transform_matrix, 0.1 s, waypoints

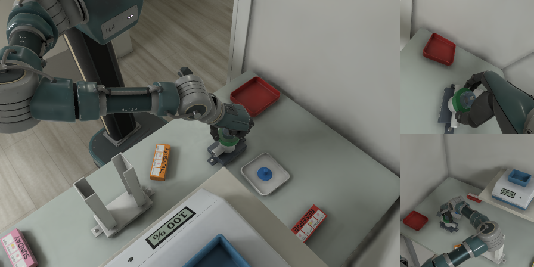R 551 -17 81, 1 -1 -100, 48 88 0, 51, tips 17 12 124, 24 78 125, 6 78 125, -10 42 56, -22 42 51. Camera 800 -410 738, -38 43 -82, 75 66 -1
matrix: -0.879 0.478 0.008 0.551 0.477 0.879 -0.006 -0.017 -0.010 -0.001 -1.000 0.081; gripper: 0.051; thumb: 0.017 0.012 0.124; index: 0.024 0.078 0.125; middle: 0.006 0.078 0.125; ring: -0.010 0.042 0.056; little: -0.022 0.042 0.051

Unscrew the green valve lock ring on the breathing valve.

matrix: -1.000 -0.020 0.004 0.551 -0.020 1.000 0.003 -0.020 -0.004 0.003 -1.000 0.083; gripper: 0.036; thumb: 0.015 0.035 0.120; index: 0.023 0.071 0.124; middle: 0.006 0.068 0.122; ring: -0.010 0.043 0.056; little: -0.021 0.041 0.051
